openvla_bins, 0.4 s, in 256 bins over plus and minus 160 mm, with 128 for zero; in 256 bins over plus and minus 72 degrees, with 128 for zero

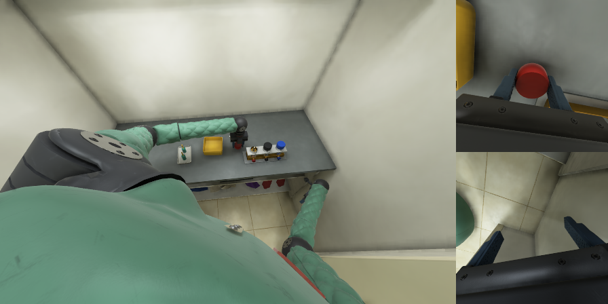R 572 326 1108, 1 56 83, 78 -52 35, 110. L 69 -45 1049, 0 56 83, 99 -10 7, 51. Base. Head 34 55. Camera 1678, 0 -56 -83

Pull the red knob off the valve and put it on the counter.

128 128 128 128 128 128 255 128 136 141 128 128 128 96 128 128 128 128 128
